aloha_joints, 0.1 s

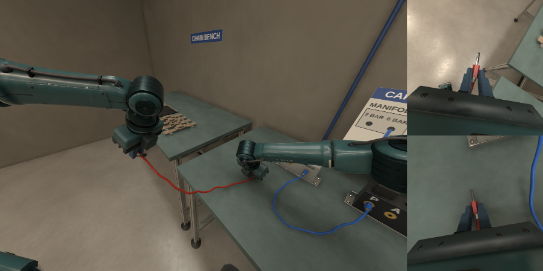R joints 93 19 -114 84 -114 79 -64, 566 -143 15, 37 -35 -86, -69 -72 0, 14. L joints 130 45 -115 121 95 -103 135, 402 264 219, 18 47 -86, 93 -37 0, 14. Torso joints 372. Base. Camera 118 14 473, 84 14 -52, 16 -99 0
[2.263, 0.780, -2.010, 2.109, 1.658, -1.791, 2.361, 0.13, 1.628, 0.329, -1.986, 1.473, -1.984, 1.381, -1.119, 0.13, 0.372, 0.000, 0.000, 0.000]

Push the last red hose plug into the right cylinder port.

[2.262, 0.775, -2.006, 2.111, 1.655, -1.786, 2.351, 0.00, 1.636, 0.332, -1.982, 1.476, -1.976, 1.389, -1.125, 0.00, 0.372, 0.000, 0.000, 0.000]
